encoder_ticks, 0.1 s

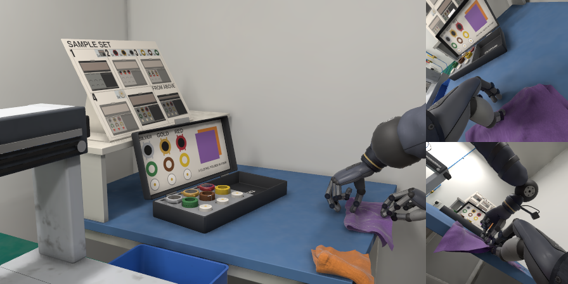R joints -20 -2 0 97 -41 29 38, 477 -133 18, 84 26 -47, 45 13 88, 0, tips 12 40 125, 24 48 125, 4 51 127, -10 43 56, -22 42 51. L joints 60 -10 -86 58 23 -86 97, 577 -100 19, 1 1 -100, -91 -41 -1, 22, tips 15 -28 124, 23 -65 125, 6 -66 125, -10 -40 66, -21 -39 59. Torso joints 766. Base. Camera 27 961 432, 69 -70 -20, -71 -70 0
1817,2021,2049,3147,1586,2372,2478,0,12,40,125,24,48,125,4,51,127,-10,43,56,-22,42,51,2730,1937,1065,2712,2304,1072,3156,22,15,-28,124,23,-65,125,6,-66,125,-10,-40,66,-21,-39,59,766,0,0,2048

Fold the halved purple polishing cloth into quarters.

1817,2021,2049,3147,1586,2373,2478,0,17,61,117,21,39,121,5,40,121,-10,43,56,-21,41,51,2726,1935,1063,2704,2301,1078,3157,22,15,-27,125,23,-67,126,6,-67,126,-10,-40,67,-21,-39,60,766,0,0,2048
